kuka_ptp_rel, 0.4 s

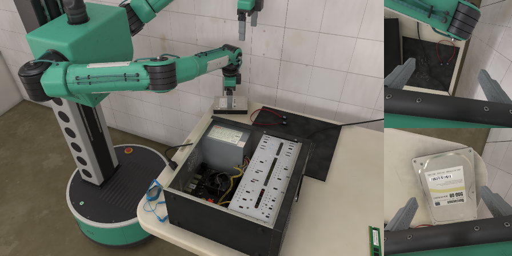R joints 92 -22 -108 57 102 -76 56, 535 267 54, 0 0 -100, -37 93 0, 110. L joints 127 39 -108 86 117 -98 44, 611 247 386, 0 0 -100, 0 100 0, 110. Torso joints 525. Camera 975 -825 915, -38 65 -66, 89 46 -7

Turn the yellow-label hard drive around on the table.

R: PTP_REL {A1 -4.14, A2 -0.99, A3 -1.15, A4 -3.01, A5 -2.76, A6 1.28, A7 -0.88}
